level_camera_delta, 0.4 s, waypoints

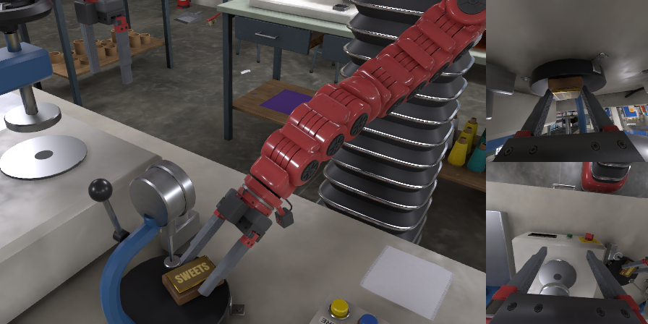R -248 317 797, 0 100 0, 82 0 -58, 80. L -67 519 479, -62 65 -43, 57 0 -82, 56. Camera 1367, 1 55 84, 100 -1 0

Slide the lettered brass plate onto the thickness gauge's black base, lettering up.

R500500500500500500500 L476501482500500500490
